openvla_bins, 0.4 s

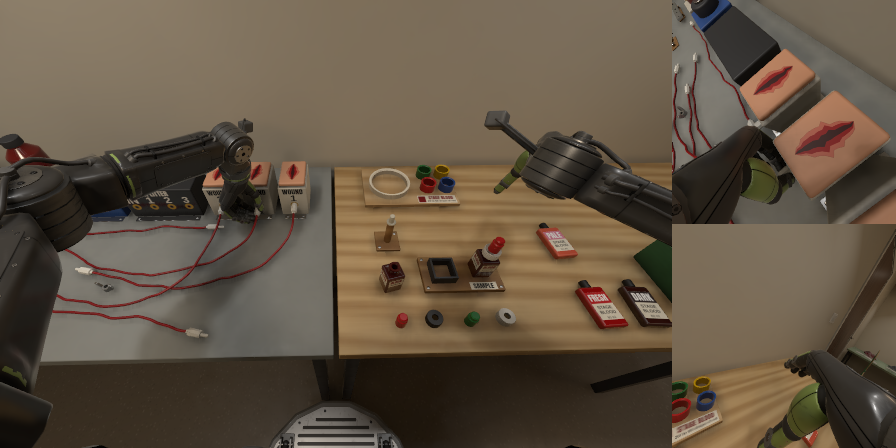R 367 -109 553, 9 21 97, 74 -66 8, 96, tips 15 -12 123, 21 106 124, 4 106 125, -13 107 122, -28 104 102. L -206 -39 724, 45 53 72, 89 -22 -39, 8, tips 15 -38 123, 18 -62 126, 5 -60 125, -13 -55 122, -28 -55 109. Base. Head 0 50. Camera 578, 0 -64 -77

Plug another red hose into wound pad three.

128 128 128 128 128 128 255 128 128 128 128 128 128 128 128 128 128 128 128 128 128 128 128 121 132 123 121 118 0 128 128 128 128 128 128 128 128 128 128 128 128 128 128 128 128 128 128 128 128
